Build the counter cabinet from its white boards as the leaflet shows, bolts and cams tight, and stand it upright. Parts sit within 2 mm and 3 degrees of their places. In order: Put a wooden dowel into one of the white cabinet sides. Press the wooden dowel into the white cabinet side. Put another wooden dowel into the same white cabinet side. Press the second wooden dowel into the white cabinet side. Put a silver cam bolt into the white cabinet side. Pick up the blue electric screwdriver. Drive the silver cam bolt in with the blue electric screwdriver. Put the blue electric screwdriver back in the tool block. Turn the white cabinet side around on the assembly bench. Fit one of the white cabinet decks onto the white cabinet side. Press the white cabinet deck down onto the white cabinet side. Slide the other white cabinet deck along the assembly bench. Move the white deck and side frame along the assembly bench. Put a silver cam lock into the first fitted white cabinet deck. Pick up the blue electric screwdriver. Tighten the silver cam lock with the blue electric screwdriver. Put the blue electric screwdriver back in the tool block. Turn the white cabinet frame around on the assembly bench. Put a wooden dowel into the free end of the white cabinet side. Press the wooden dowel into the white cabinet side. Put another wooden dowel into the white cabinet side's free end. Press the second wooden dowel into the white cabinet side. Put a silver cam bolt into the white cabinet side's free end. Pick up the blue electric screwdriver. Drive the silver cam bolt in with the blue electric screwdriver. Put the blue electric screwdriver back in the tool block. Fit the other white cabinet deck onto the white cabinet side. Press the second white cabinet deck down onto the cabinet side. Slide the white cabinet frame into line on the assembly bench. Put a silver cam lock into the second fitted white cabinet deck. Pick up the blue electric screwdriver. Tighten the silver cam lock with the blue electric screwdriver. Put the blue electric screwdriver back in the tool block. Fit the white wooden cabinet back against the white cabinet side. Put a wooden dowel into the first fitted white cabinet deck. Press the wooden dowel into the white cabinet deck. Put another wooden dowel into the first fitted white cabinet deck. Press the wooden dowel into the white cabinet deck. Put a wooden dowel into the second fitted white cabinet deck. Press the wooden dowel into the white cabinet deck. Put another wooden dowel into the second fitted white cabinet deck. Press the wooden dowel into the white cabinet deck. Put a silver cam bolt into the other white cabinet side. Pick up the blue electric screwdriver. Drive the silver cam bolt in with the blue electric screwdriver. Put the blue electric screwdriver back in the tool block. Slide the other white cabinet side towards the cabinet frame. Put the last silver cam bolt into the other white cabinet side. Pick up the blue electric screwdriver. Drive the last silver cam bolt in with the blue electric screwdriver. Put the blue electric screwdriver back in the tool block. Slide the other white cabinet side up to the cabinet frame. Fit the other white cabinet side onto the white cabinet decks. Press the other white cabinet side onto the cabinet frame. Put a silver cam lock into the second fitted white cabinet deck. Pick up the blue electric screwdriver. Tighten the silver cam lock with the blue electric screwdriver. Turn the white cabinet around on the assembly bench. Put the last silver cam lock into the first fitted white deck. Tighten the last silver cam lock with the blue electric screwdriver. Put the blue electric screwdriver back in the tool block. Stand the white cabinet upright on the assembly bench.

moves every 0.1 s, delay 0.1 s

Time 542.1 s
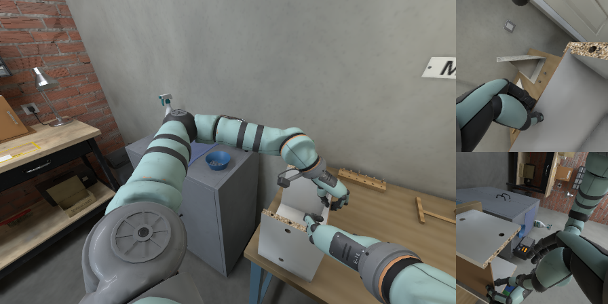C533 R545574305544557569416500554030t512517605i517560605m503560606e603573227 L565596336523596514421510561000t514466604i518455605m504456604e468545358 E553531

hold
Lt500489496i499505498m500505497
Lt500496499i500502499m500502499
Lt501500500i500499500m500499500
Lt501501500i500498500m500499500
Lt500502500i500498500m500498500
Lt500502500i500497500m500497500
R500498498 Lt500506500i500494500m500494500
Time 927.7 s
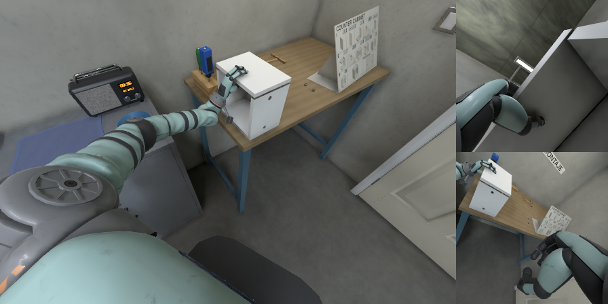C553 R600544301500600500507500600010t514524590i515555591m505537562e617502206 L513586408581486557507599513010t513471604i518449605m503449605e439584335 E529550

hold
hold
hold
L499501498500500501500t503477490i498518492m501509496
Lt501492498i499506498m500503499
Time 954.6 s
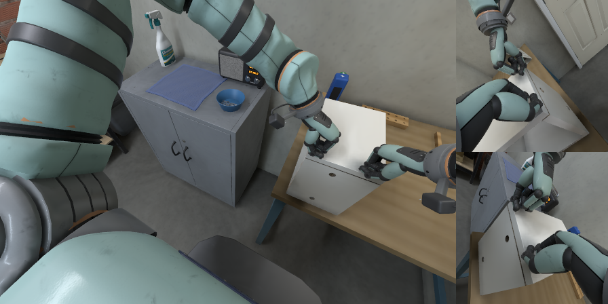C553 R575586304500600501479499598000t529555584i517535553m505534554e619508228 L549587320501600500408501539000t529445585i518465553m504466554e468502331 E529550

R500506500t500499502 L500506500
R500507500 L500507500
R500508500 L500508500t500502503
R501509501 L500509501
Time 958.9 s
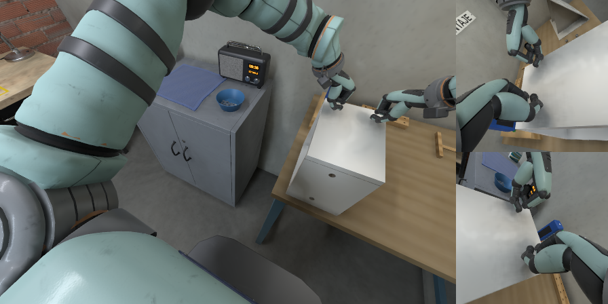C553 R597582340501600498479502598000t529554586i517535553m505534554e614516249 L570582355499600500400499491000t529446586i518465553m504466554e485508327 E529550

hold
hold
hold
R499500500
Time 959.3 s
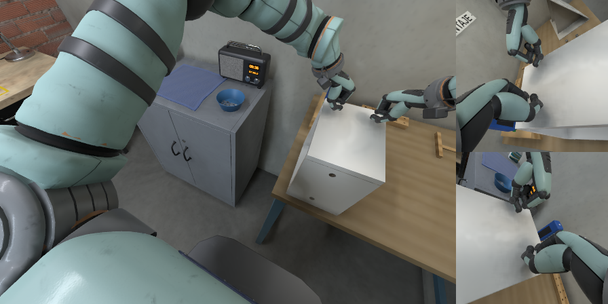C553 R597582340501600499479501598000t529554586i517535553m505534554e614516249 L570582355499600500400499491000t529446586i518465553m504466554e486508328 E529550

hold
hold
hold
B504501500
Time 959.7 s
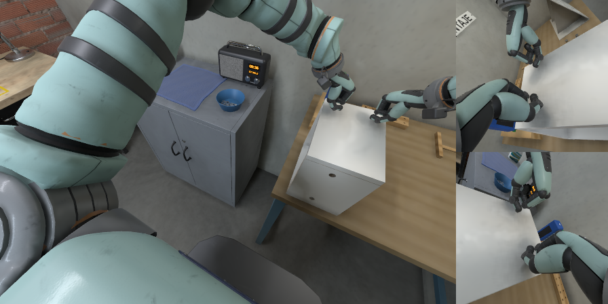C553 R597583340501600499479501598000t529554586i517535553m505534554e614516249 L570582355499600500400499491000t529446586i518465553m504466554e486508328 E529550

B514502500
B524503500
B525504500
B516503500
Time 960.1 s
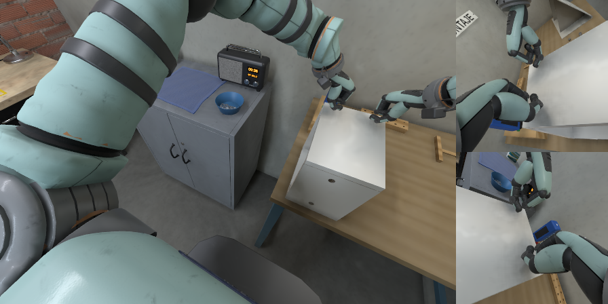C553 R597583341501600499479501598000t529554586i517535553m505534554e615517251 L570582356499600500400499491000t529446586i518465553m504466554e486509329 E529550

hold
hold
hold
hold
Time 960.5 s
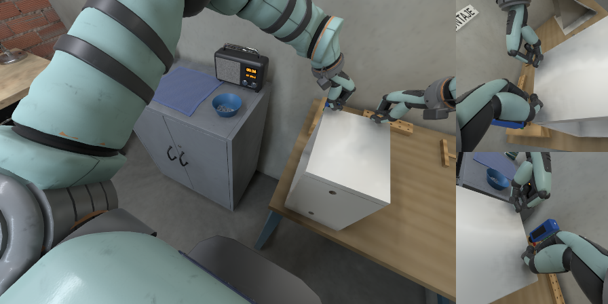C553 R596582339501600499479501598000t529554586i517535553m505534554e615515248 L569581354499600501400499491000t529446586i518465553m504466554e485507327 E529550

hold
hold
R501502505
hold
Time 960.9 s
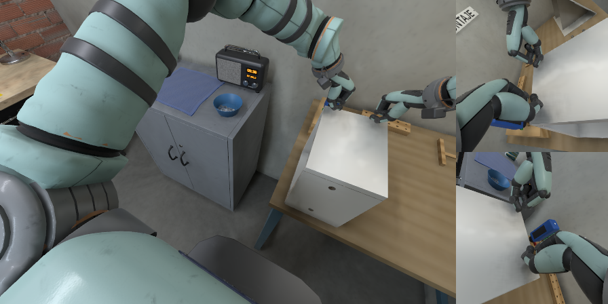C553 R597583340501600498479502598000t529554586i517535553m505534554e614517249 L570583355499600500400499491000t529446586i518465553m504466554e485508327 E529550

hold
R497497495 L497497495
R497501495 L498501496
R497506496 L499507496
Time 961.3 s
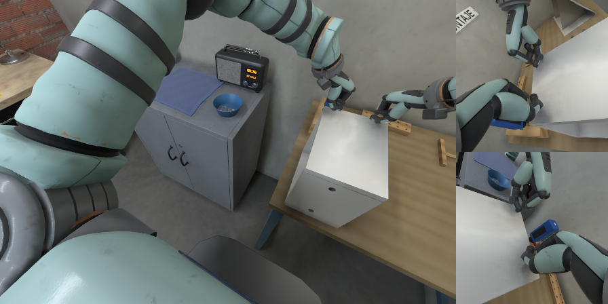C553 R597583340501600499479501598000t529554586i517535553m505534554e615516249 L570583355499600500400499491000t529446586i518465553m504466554e486508328 E529550

R498508498 L499509497
R498507499 L499509497
R498506498 L498507497
R498504498 L498505498
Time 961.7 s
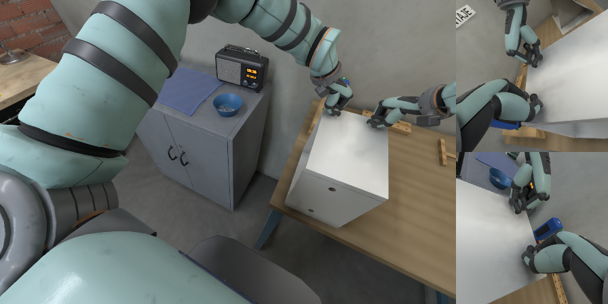C553 R596586339501600499479501598000t529556585i517535553m505534554e615517249 L570587353499600500400499491000t529445585i518465553m504466554e486509328 E529550

R498506499 L498505499
R499507500t500498502 L499507499
R499509500 L500508500
R500511501t501497504 L500510500
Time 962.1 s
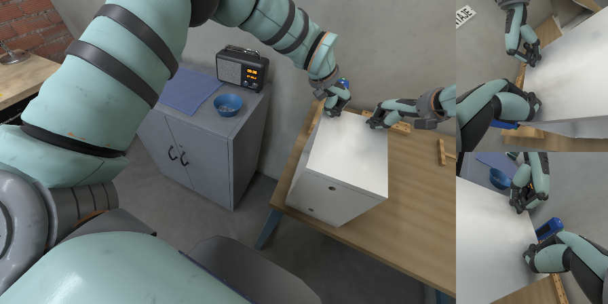C553 R597587339501600500480500598000t528557582i517535553m505534554e616518250 L570587354500600500400500491000t528443582i518465553m504466554e487510330 E529550

R500513501t501497504 L500512500
R500515501 L501514500
R500516501t502496506 L501516500t501504506
R500517501t502495507 L501516500
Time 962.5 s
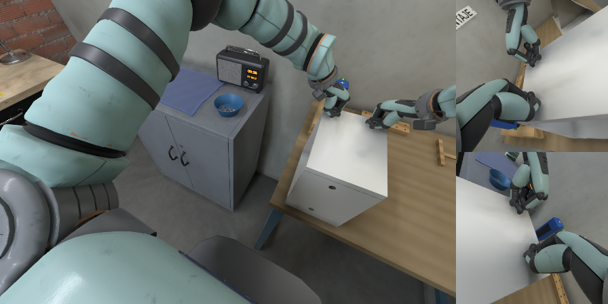C553 R597588340500600500480500598000t528558582i517536553m505534554e617519251 L570588355501600500400501491000t528442582i518464553m504466554e488512331 E529550

Rt502494508 Lt501505507
Lt501506508
Rt502492509 Lt502507508
Lt502507509
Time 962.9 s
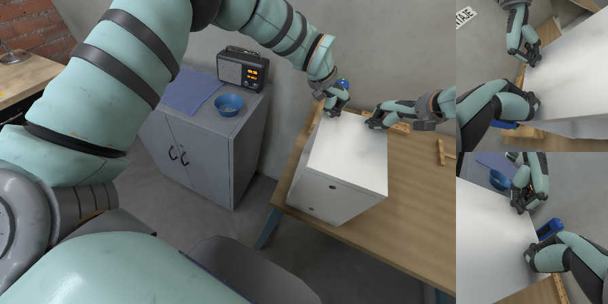C553 R597588340500600501480499598000t529558581i517536553m505534554e617520251 L571588355501600500400501491000t528442582i518464553m504466554e488512332 E529550

Rt502491510 L502516501t502508509
Rt502490511 Lt502509510
Rt502489511 Lt502509509
Rt502488512 Lt502509510
Rt502489511 Lt502510510 E498500
Rt501488511 E484497
Rt501487512 Lt503511511 E458490
E425482
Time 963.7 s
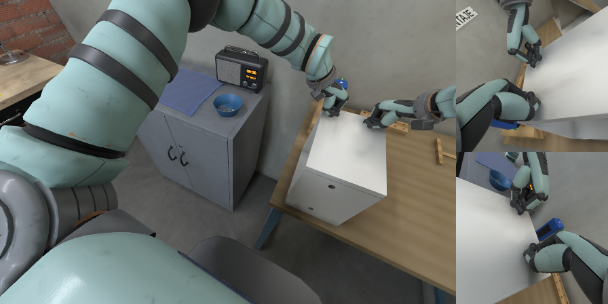C552 R593588343499600501476499597000t529558582i517536553m505534554e617520255 L566588358501600500401501488000t528442582i518464553m504466554e484512331 E527550

Rt501486513 Lt503512512 E394475
Lt503513512 E370470
Rt501485513 E358467
Rt501484514 Lt503514513 E359467
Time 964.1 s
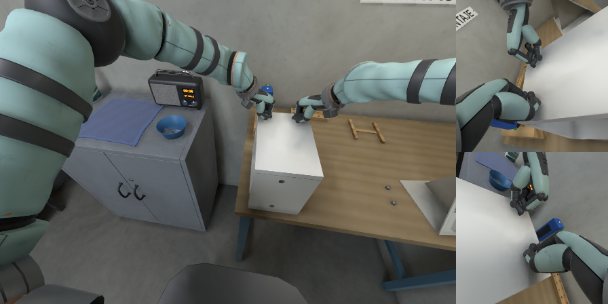C546 R536589372499600501436499577000t529558582i517536553m505534554e596521304 L506589373502600501417502445000t528442582i518464553m504466554e444514313 E501543

E372470
Rt502483514 L501516501t503515514 E396476
Rt502483515 Lt503516514 E430484
Rt502482515 Lt503517514
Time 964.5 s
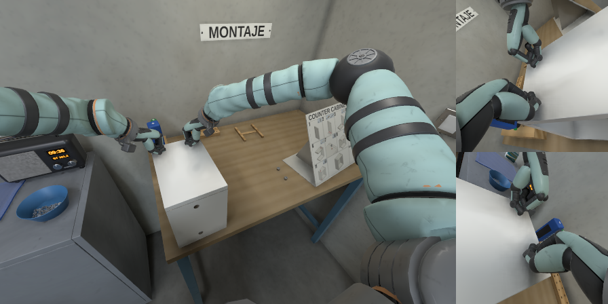C539 R461591370499600500406499533000t529558582i517536553m505534554e548523342 L435591355501600501456502410000t529442582i518464553m504466554e412516272 E470536

Rt502481515 Lt503518515
Rt501481516 Lt503518515
Rt501480516 Lt503519515
Rt501479516
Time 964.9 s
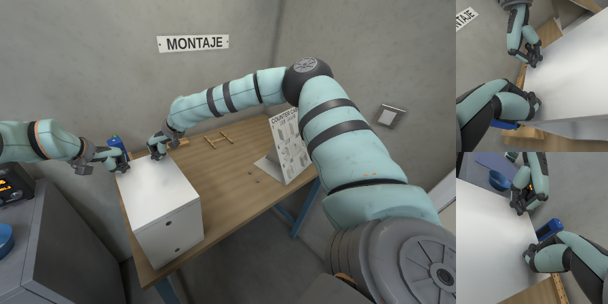C538 R449591365499600500403499525000t529557583i517535553m505534554e538523345 L424592349501600502465502407000t529443583i518464553m504466554e409516264 E465535

Lt503520515
Lt503520516
R501514501t502478516 Lt503521516
R503507499500500498500
R504499498500500499500t502478516 Lt503522516
R504492498
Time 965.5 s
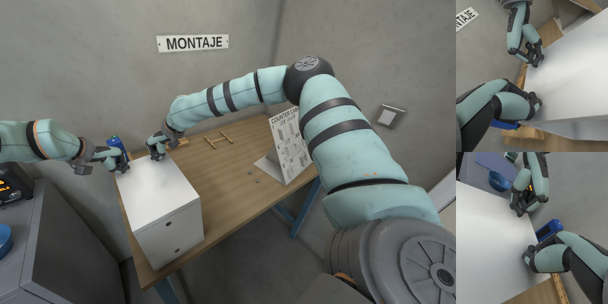C538 R450590364498600500403499525000t530552588i517535553m505534554e540522344 L425591349501600502464502407000t530444583i518465553m504466554e410515263 E465535

R504484500501499500500t501480513 Lt501523517
R503475501t500486508e505487495
R501476501t500506496
Rt499515490 Lt501523517
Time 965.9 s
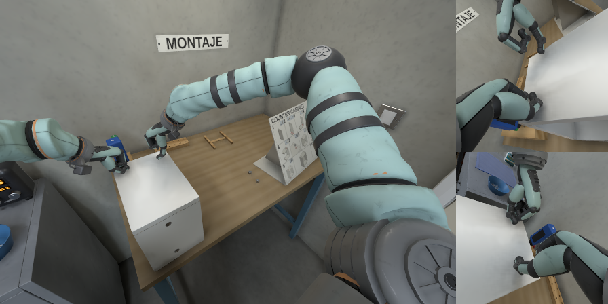C538 R451581363498600501403498524000t530535600i517535553m505534554e542517342 L425591348501600502464502407000t529444584i518465554m504466554e409515263 E465535

R499498502t499517489 Lt501523517
R499500502t499512491
Lt500524516
Rt499504496
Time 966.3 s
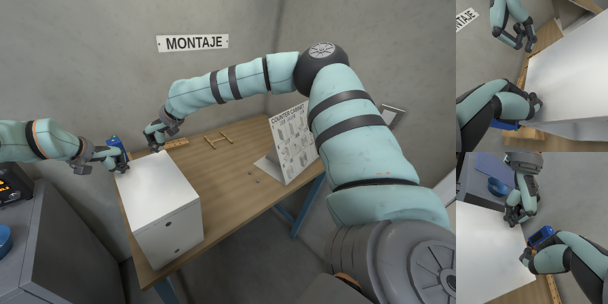C538 R451580363498600501403498524000t529552588i517535553m505534554e542517342 L425591349501600502464502407000t529444584i518465554m504466554e410515263 E465535

Lt500525517
R499501504 Lt500525516
R498502505t500501499
hold
hold
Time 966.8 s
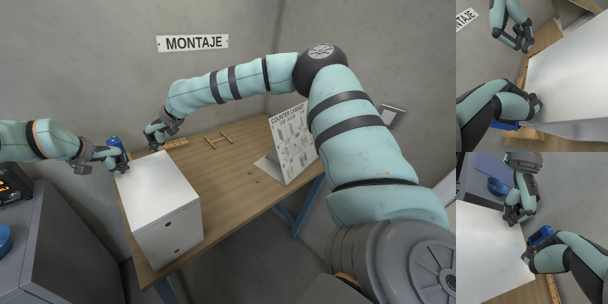C538 R451581364498600501403498524000t529554586i517535553m505534554e542518342 L425591349501600502464502407000t529445585i518465554m504466554e410515263 E465535

hold
Ri500500501 Lt500523515
Rt500496504i500496510m500499503
Rt497479516i500500534m500498518
Rt492456520i502524550m500522544 Lt501522515
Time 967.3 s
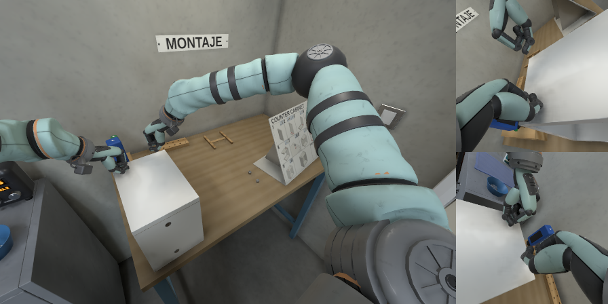C538 R451581364498600501403498524000t529549591i517531563m505532558e542518342 L425591349501600501464502407000t528446584i518465553m504466554e410515263 E465535

Rt487446514i503556541m501550547 Lt501521515
Rt486454504i505552522m501551533 Lt501521514
Rt490472497i501534502m501537510
Rt494486496i500512498m500520500 Lt501520514
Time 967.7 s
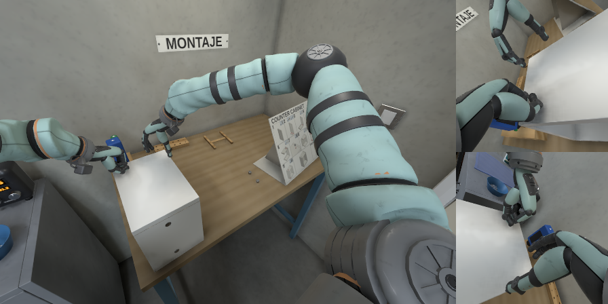C538 R451581364498600501403498524073t515495605i521583606m505580606e542518342 L425591348501600501464501407000t529446584i518465553m504466554e410515263 E465535

Rt497494498i499506498
Ri500504499m500506500
R501499501500501500500t500507501i500496501m500496500
R508497505500505500500t500513501i500488501m500489500 L500516497
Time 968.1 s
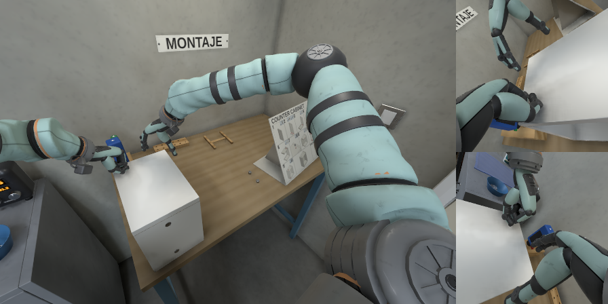C538 R451581364498600501403498525081t512491603i520588604m505589605e542517342 L425591348501600501464501407000t529446583i518465553m504466554e410515263 E465535

R518496511500510500500t500516501i500485501m500488500 L500515497t501519515
R532501517500513500500t500513500i500488500m500488500 L500513497
R543506522500514500500t500513500i500489500m500488500 L500511496499500501500
R547512523500514500500t500514500i500488500m500488500e532499495 L501508495
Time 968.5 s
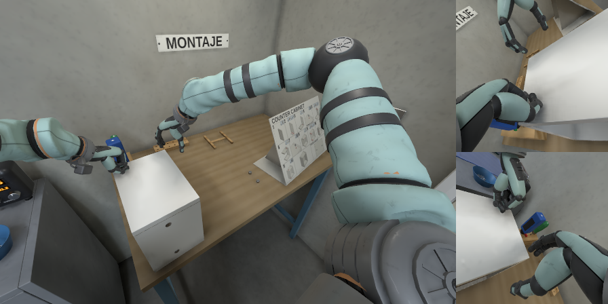C538 R464581370498600501409498542052t513508604i520572605m505574605e553515339 L425591348501600501465501407000t528446584i518465553m504466554e410515262 E465535

R547516523500513500500t500508500i500488500m500488500e529501495 L501506495
R546519521500512499500t500505500i500495500m500489500e528507497 L500504494t502518514
R544521520500512499500t500503500i500495500m500495500e529515499 L500503494500501501500
R543523520501512500500t500503500m500495500 L500502494t502516512
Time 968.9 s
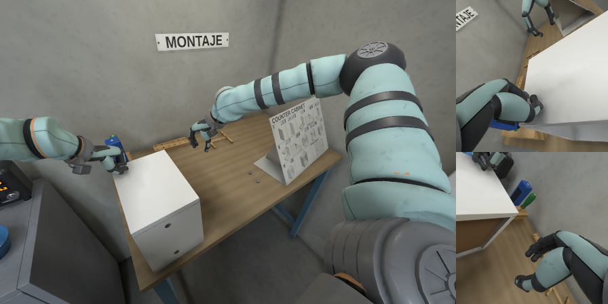C538 R485590380498600501419498558032t513517604i520562606m505561605e566518337 L426590346501600501464502407000t528448588i518465553m504466554e410513260 E465535

R543525520501512500500t500503500 L500501494t502516511
R542527519500511499500t501509499i499495499m500494499 L499499495500500500500t503514509
R541528519500511499500t500501500i500499500m500499500e518519499 L499497496
R540530519501511500500e515520500 L499494497t502510506
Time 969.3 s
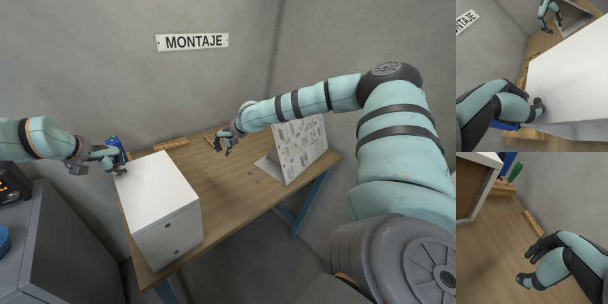C538 R504602389498600502430498572022t513523604i520557605m505557605e576525336 L426589345501600502464502407000t530455594i518465553m504466554e410511259 E465535

R539531519501511500500e510515500 L500492498t501507504
R538532518501511500500t500499500e505514502 L500490498t500502501
R538534517501511500500 L500488498t499491494
R535537515501511500500 L500488498t498487492
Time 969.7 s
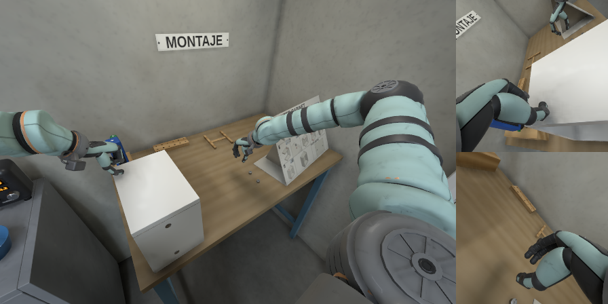C538 R521617397498600503443497582025t513520604i520558606m505558605e580532336 L426585345501600501464502407000t531459596i518465553m504466554e411509257 E465535

R532537514501511500500 L500489498t498488492
R522530510501510500500 L499491499t499492494
R512521505500508500500 L499493499t500495495
R504510501
